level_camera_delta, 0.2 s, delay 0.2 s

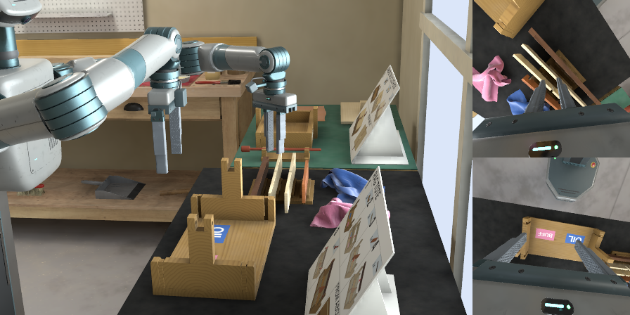R -167 463 1426, 0 100 0, 14 0 99, 128. L 94 580 1850, 0 100 0, -72 0 70, 29. Base. Camera 1559, -1 31 95, 100 3 0

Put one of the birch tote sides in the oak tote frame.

R500500500 L543541538501435499500 B500500500
